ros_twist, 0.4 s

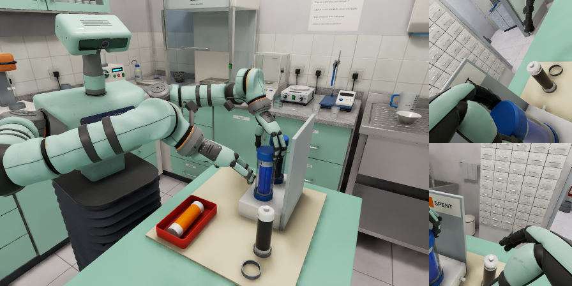R 607 25 238, -4 60 -80, 100 6 0, 79, tips 12 -7 104, 17 85 105, 3 85 105. L 594 201 212, 0 0 -100, -98 22 0, 50, tips 13 -8 105, 18 -71 105, 3 -70 105. Base. Camera 903 -377 536, -60 68 -42, 75 66 0

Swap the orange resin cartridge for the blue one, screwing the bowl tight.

right_twist: {linear: {x: 0.000, y: 0.001, z: 0.000}, angular: {x: 0.00, y: 0.00, z: 0.00}}
right_gripper: {position: 0.079}
right_thumb: {thumb_x: 0.000, thumb_y: 0.000, thumb_z: 0.000}
right_index: {index_x: 0.000, index_y: 0.000, index_z: 0.000}
right_middle: {middle_x: 0.000, middle_y: 0.000, middle_z: 0.000}
left_twist: {linear: {x: 0.000, y: -0.001, z: -0.001}, angular: {x: -0.02, y: 0.00, z: -0.81}}
left_gripper: {position: 0.035}
left_thumb: {thumb_x: 0.000, thumb_y: 0.000, thumb_z: 0.000}
left_index: {index_x: 0.000, index_y: 0.000, index_z: 0.000}
left_middle: {middle_x: 0.000, middle_y: 0.000, middle_z: 0.000}
cmd_vel: {linear: {x: 0.000, y: 0.000}, angular: {z: 0.000}}
